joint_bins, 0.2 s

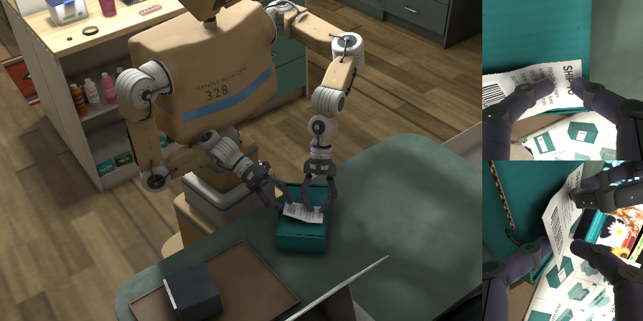R joints 4 8 -61 122 65 -42 -36, 417 -99 98, 89 15 -42, 37 29 88, 15, tips 0 -17 147, 0 15 146. L joints 91 3 -102 76 -49 -8 14, 481 -37 82, 27 -40 -87, 85 53 2, 14, tips 0 15 146, 0 -15 146. Torso joints 410. Base. Camera 1242 -856 1196, -62 46 -64, 66 75 -9

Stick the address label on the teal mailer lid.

129 127 128 126 127 128 129 27 128 128 127 128 128 128 132 130 131 133 127 123 130 31 128 128 128 128 128 128 128 128 128 128
